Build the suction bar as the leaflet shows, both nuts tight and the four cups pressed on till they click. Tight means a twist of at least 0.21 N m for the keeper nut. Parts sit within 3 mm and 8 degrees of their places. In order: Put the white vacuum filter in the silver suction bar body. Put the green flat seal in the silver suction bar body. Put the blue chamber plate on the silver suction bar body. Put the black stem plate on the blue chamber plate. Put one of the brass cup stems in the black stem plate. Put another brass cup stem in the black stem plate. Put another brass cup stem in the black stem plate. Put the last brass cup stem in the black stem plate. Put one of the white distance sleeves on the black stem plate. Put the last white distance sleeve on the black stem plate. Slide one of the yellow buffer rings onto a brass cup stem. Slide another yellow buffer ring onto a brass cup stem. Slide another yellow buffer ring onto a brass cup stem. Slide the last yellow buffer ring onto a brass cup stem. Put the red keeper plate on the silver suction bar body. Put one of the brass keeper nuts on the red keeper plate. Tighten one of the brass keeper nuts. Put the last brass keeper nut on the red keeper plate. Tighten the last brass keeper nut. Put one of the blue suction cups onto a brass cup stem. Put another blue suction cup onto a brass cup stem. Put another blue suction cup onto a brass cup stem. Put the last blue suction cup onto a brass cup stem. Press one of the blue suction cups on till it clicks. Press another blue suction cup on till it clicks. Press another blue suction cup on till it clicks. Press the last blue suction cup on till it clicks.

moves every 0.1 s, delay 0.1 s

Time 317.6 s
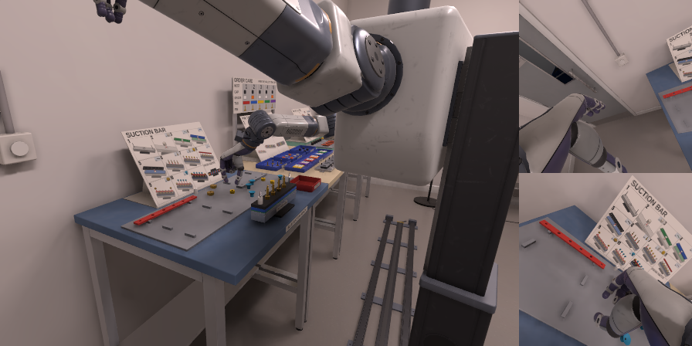C516 R474574480498600499412499547015t515526624i515568625m506544574r490540566l479539560e569529513 L455469376500600500598500482096t515512623i521394624m504394625r487393622l472396602e470466302

R459513537e478496490
R459513537500500500500
R460514536
R460514537501500500500
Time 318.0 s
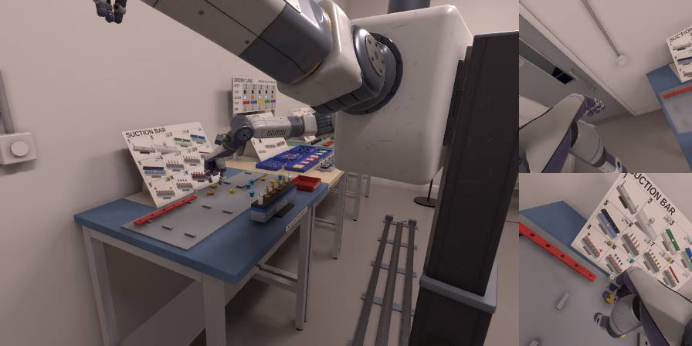C516 R458579495499600499412500547015t515526624i515568625m506544574r490540566l479539560e560528509 L455469376500600500598500482096t515512623i521394624m504394625r487393622l472396602e470466302

R460514536
R462513533501500500500
R469513527
R479513519
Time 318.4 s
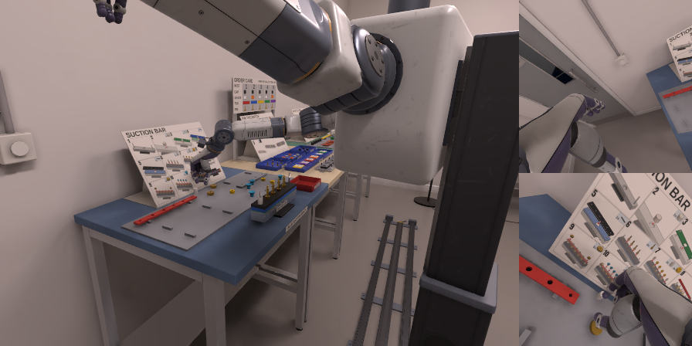C516 R442584509500600499412501547015t515526624i515568625m506544574r490540566l479539560e546525499 L455470376500600500598500482096t515512623i521394624m504394625r487393622l472396602e470466302

R489511511
hold
hold
hold
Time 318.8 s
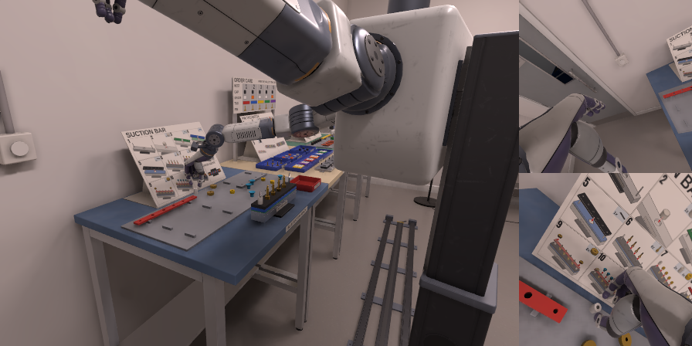C516 R436588514500600499412501547015t515526624i515568625m506544574r490540566l479539560e538524490 L455470376500600500598500482096t515512623i521394624m504394625r487393622l472396602e470466302

hold
R500506500
R500511500
R501515500
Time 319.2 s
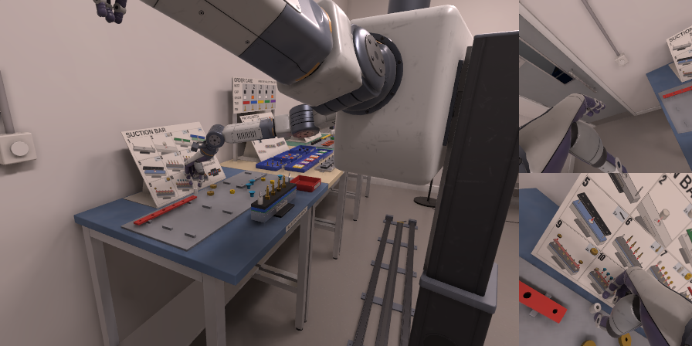C516 R436588514500600500412500547015t515526624i515568625m506544574r490540566l479539560e538524490 L455469376500600500598500482096t515512623i521394624m504394625r487393622l472396602e470466302

R500514500501501500500
hold
R500503499
R500500500
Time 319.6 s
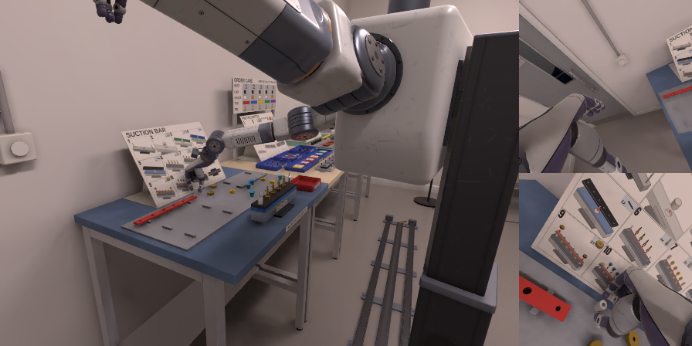C516 R436594514500600500412500548015t515526624i515568625m506544574r490540566l479539560e536526487 L455470376500600500598500482096t515512623i521394624m504394625r487393622l472396602e470466302

Rt500504500i500495500
hold
Ri500495500
Rt500503500i500495500
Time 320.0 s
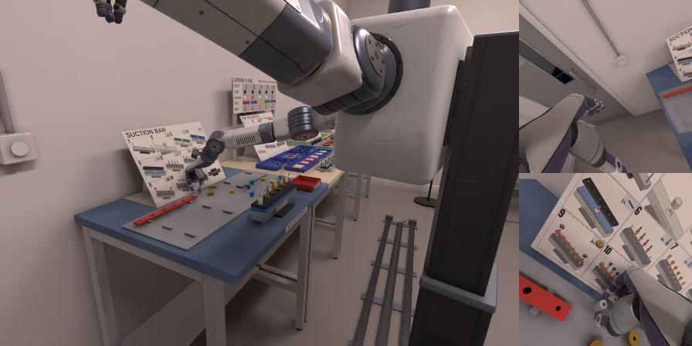C516 R436594514500600501412500548011t515528624i515565625m506544574r490540566l479539560e536526487 L455469376500600500598500482096t515512623i521394624m504394625r487393622l472396602e470466302

Rt500503500i500495500
Ri501495500
Rt500503500i501494500
Rt500502500i500497499
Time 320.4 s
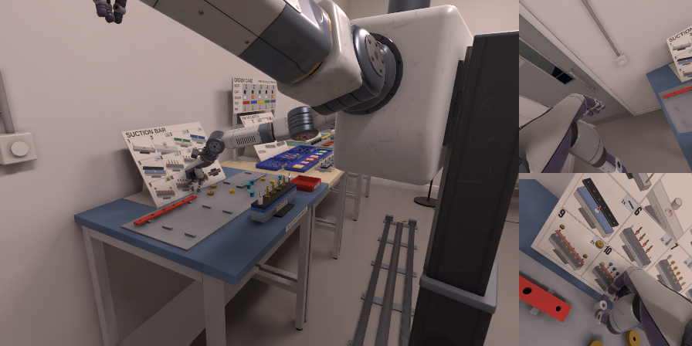C516 R436594514500600501412500548006t515531624i516560626m506544574r490540566l479539560e536526487 L455470376500600500598500482096t515512623i521394624m504394625r487393622l472396602e470466302

Rt501506498i501493497m500500497r500501498l500500498
Rt501508498i501493497r500500497
Rt501510497i501492497m500500497l501500497
Ri501493498m500500497r500500497
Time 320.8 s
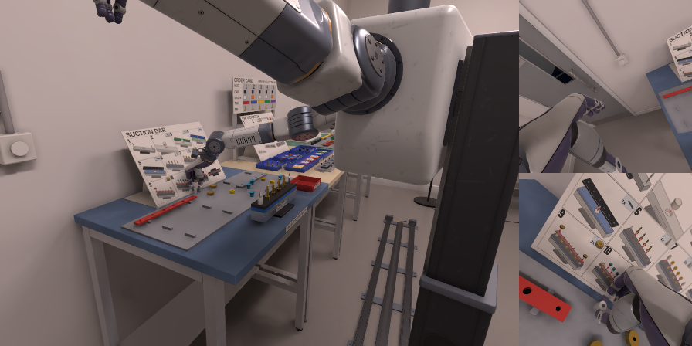C516 R436594514500600501412500548004t515531624i516558625m506544572r490540564l479539558e536526487 L455470376500600500598500482096t515512623i521394624m504394625r487393622l472396602e470466302

Rm500500497r500500497l501500498
Rm500500497r500500497l500500498
hold
Rt502508498i501492497m500500497r500500497l500500498
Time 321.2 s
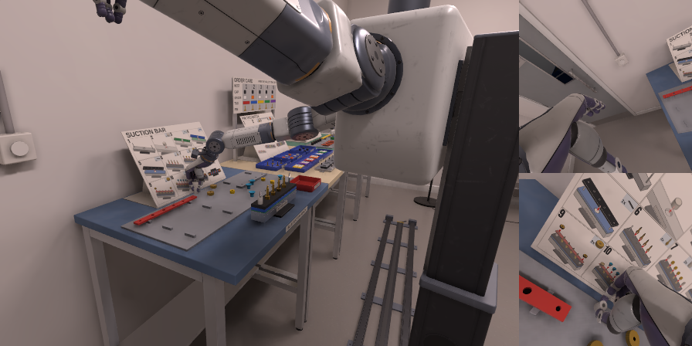C516 R436594514500600501412500548004t515533624i516558625m506544569r491540561l479539555e536526487 L455470376500600500598500482096t515512623i521394624m504394625r487393622l472396602e470466302

R502495500
R505485500m500500497r500501497l500501498
R515480500e525498531
R529481498i501492498m500500497l500501498e538500541
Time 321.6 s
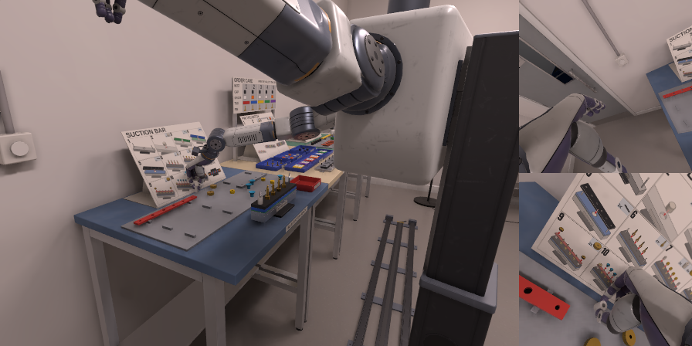C516 R437590514500600501412500548004t515532624i516558625m507544565r491540558l479540553e538526490 L455470376500600500598500482096t515512623i521394624m504394625r487393622l472396602e470466302

R543487496m500501498r499501499
R550487496
R554487495
R555486495m500500499r500502499l500501499
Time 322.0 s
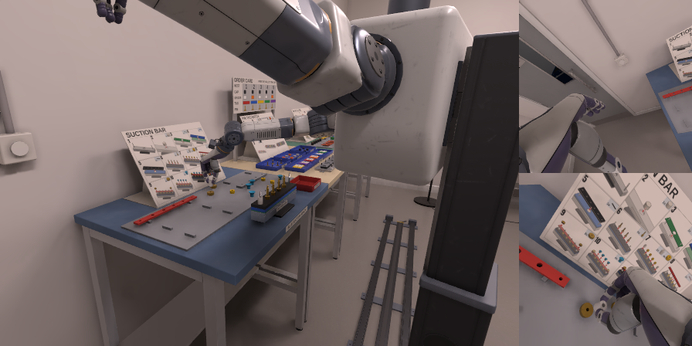C516 R454584513499600501412499548004t515532624i516558625m507545563r490541556l479541551e556527507 L455469376500600500598500482096t515512623i521394624m504394625r487393622l472396602e470466302

R555487495499499499500
R555486495e550493522
R555486495
R555486495
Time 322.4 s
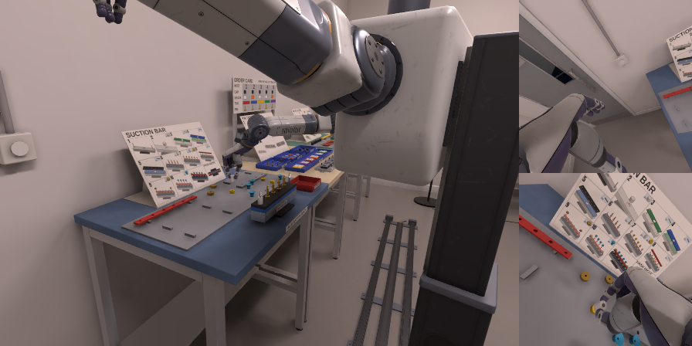C516 R476578511499600501412499547004t515532624i516558625m507545562r490543556l478542550e577526518 L455470376500600500598500482096t515512623i521394624m504394625r487393622l472396602e470466302

R554486495
R555486496
R555486496
R556486495
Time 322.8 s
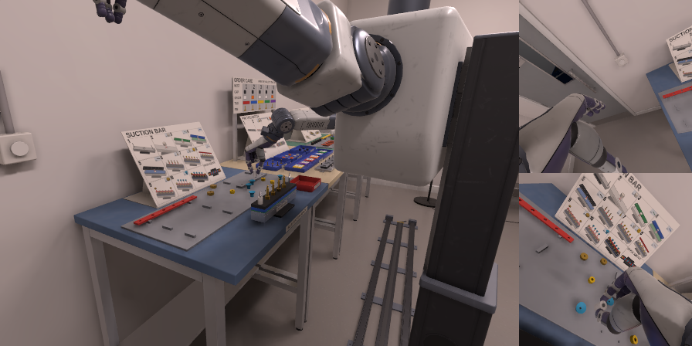C516 R498572510499600501412499547004t515532624i516558625m507545562r490543556l478542550e597523523 L455470376500600500598500482096t515512623i521394624m504394625r487393622l472396602e470466302

R555487495e552479500
R555486496e552474497
R551488496
R538497496
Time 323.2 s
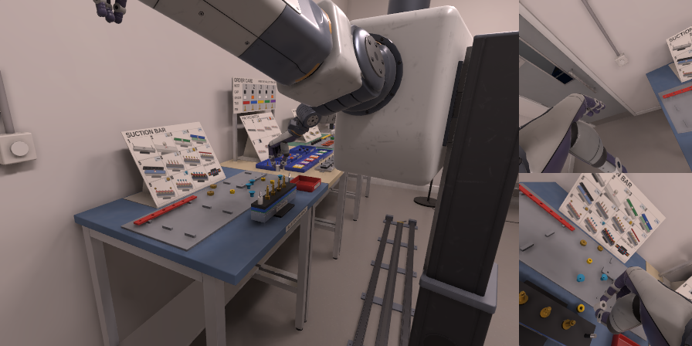C516 R520566509500600501412499547004t515532624i516558625m507545562r490543556l478542550e619515523 L455469376500600500598500482096t515512623i521394624m504394625r487393622l472396602e470466302

R524506498
R511507499
hold
hold
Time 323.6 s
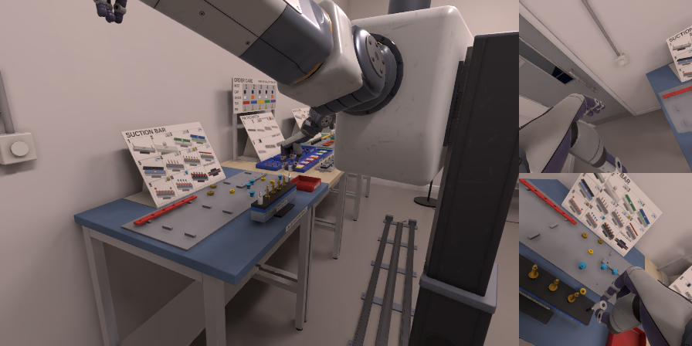C516 R529567508500600500412500547004t515532624i516558625m507545562r490543556l478542550e630510521 L455469376500600500598500482096t515512623i521394624m504394625r487393622l472396602e470466302

hold
R500501501
R499502502501500501500
R498503503502500502500
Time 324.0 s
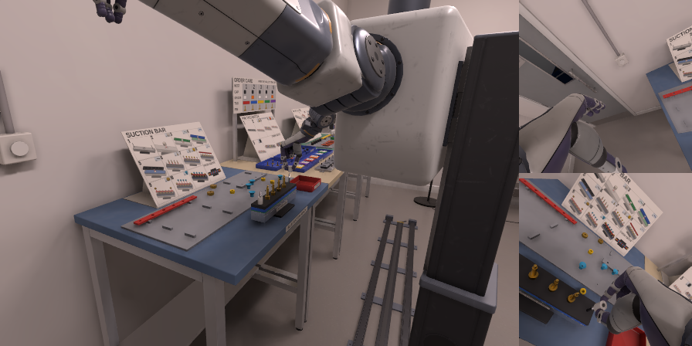C516 R529568508500600500412500547004t515532624i516558625m507545562r490543556l478542550e630510521 L455469376500600500598500482096t515512623i521394624m504394625r487393622l472396602e470466302

hold
R499501501
hold
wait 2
R500501500500500501500
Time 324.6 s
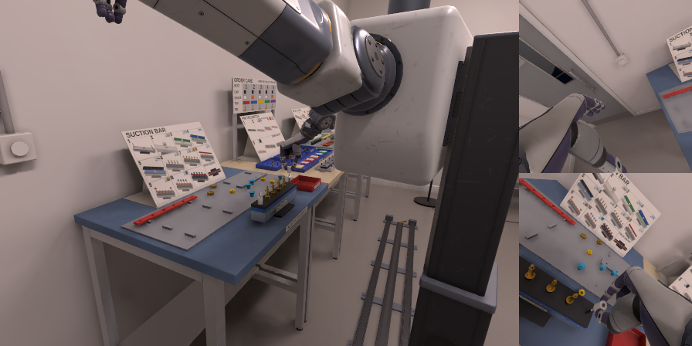C516 R528568509498600502412497547004t515532624i516558625m507545562r490543556l478542550e630511521 L455469376500600500598500482096t515512623i521394624m504394625r487393622l472396602e470466302

R501502500
R501504500
R500505500t503508498
R500506500
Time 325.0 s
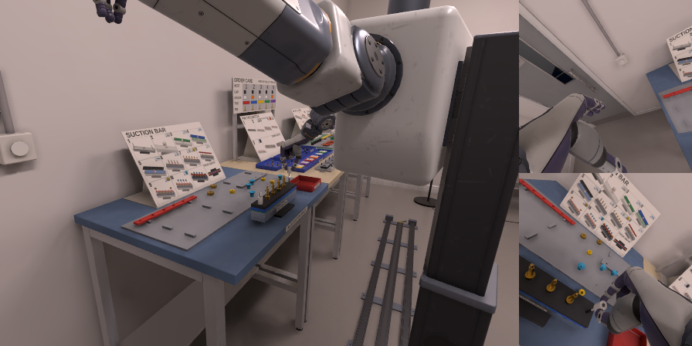C516 R529569509497600502412497547004t515532624i516558625m507545562r490543556l478542550e631511521 L455470376500600500598500482096t515512623i521394624m504394625r487393622l472396602e470466302

R500506500
R500506500
R500505500
R500505500
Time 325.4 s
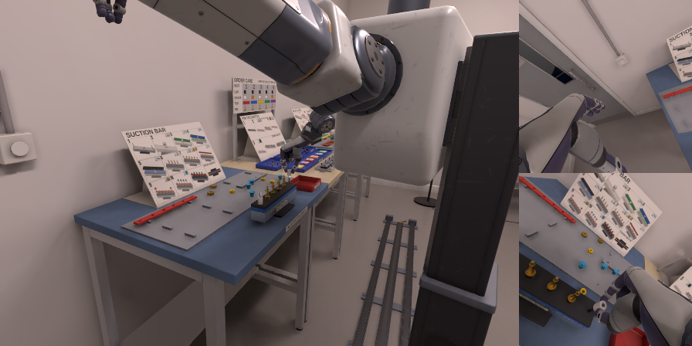C516 R529572509497600502412497547004t516532624i516558625m507545562r490543556l478542550e631512521 L455470376500600500598500482096t515512623i521394624m504394625r487393622l472396602e470466302

R500505500
R500504499
R500503499
R500502500
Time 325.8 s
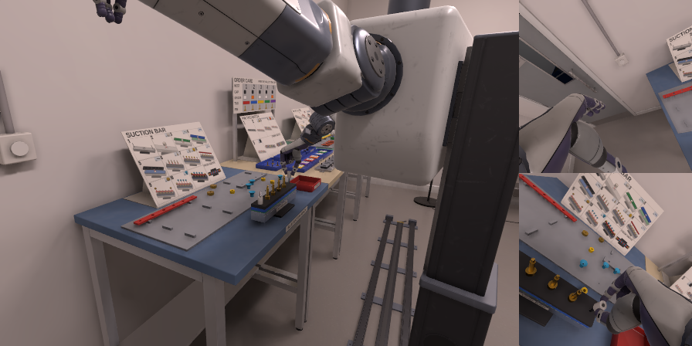C516 R529574509497600502412497547004t516532624i516558625m507545562r490543556l478542550e630512521 L455470376500600500598500482096t515512623i521394624m504394625r487393622l472396602e470466302

hold
hold
R499501501
hold
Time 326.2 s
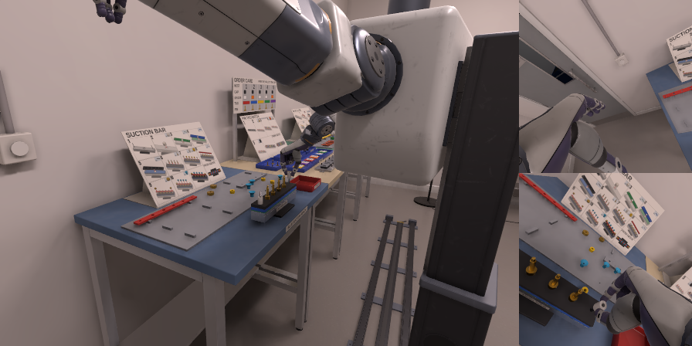C516 R529574509497600502412497547004t516532624i516558625m507545562r490543556l478542550e630513521 L455470376500600500598500482096t515512623i521394624m504394625r487393622l472396602e470466302

R500501500
Rt500509498
hold
hold
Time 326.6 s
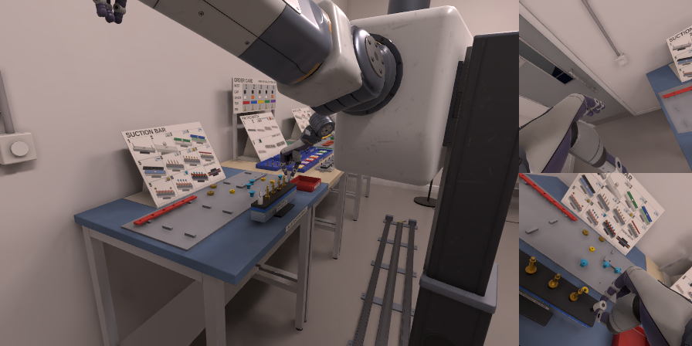C516 R529575509497600502412497547004t516532624i516558625m507545562r490543556l478542550e630513521 L455470376500600500598500482096t515512623i521394624m504394625r487393622l472396602e470466302

R500507500
R501514500
R501515500
R500511500
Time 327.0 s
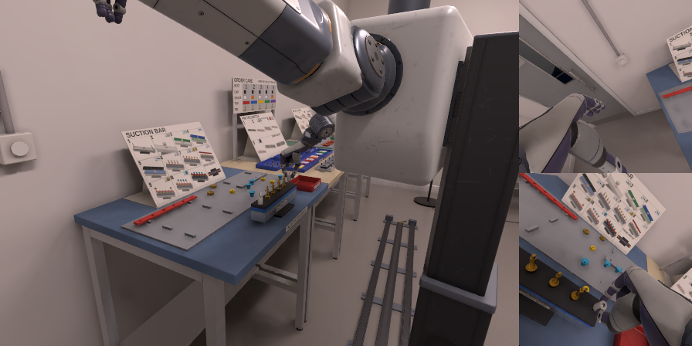C516 R529577509497600502412497547004t515532624i516558625m507545562r490543556l478542550e630514520 L455470376500600500598500482096t515512623i521394624m504394625r487393622l472396602e470466302

R500506500
hold
hold
Rt502506498i501494498
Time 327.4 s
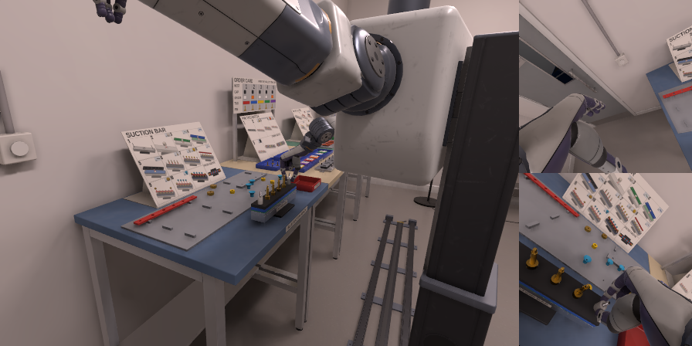C516 R529580509497600502412497547004t515533624i516558626m507545562r490543556l478542550e630515520 L455470376500600500598500482096t515512623i521394624m504394625r487393622l472396602e470466302

Rt500502499i500498499
Rt500499500i500501500
Rt500497500i500503500
Rt500495500i499505500
